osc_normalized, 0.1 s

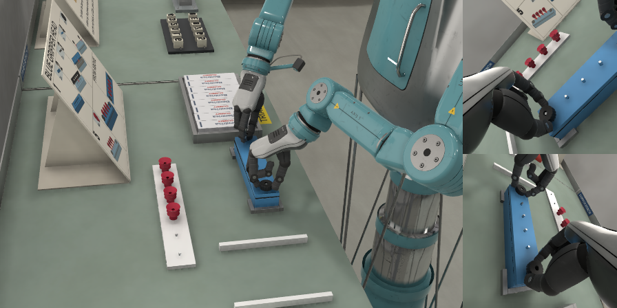R 365 -134 59, 0 0 -100, 62 79 0, 11, tips 16 29 124, 16 65 125, 6 45 62. L 364 58 57, 0 0 -100, -99 10 0, 9, tips 11 -30 125, 22 -65 125, 7 -45 69. Base. Camera 645 1084 805, -17 -82 -54, -98 18 3

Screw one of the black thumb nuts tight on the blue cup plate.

[0.000, 0.000, 0.000, 0.000, 0.000, 0.000, 1.00, 0.000, 0.000, 0.000, 0.000, 0.000, 0.000, 0.000, 0.000, 0.000, 0.000, 0.000, 0.000, 0.000, 0.000, 0.000, 0.83, -0.015, 0.034, 0.007, 0.009, -0.033, 0.006, 0.000, 0.000, 0.000, 0.000, 0.000, 0.000]
